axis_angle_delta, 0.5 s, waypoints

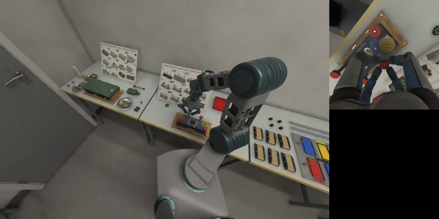R 438 -50 96, 0 0 -100, 91 -42 0, 25, tips 0 -22 156, 22 0 156, 0 22 156, -22 0 156. Base. Camera 12 157 755, 58 -4 -82, -7 -100 0

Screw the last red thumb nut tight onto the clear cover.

position: 0.0 0.0 0.0; rotation: 0.00 0.00 1.00 69.5; gripper: 3.0; thumb: 0.0 -0.2 0.1; index: 0.2 0.0 0.1; middle: 0.0 0.3 0.1; ring: -0.2 0.0 0.1
base: 0.0 0.0 0.0
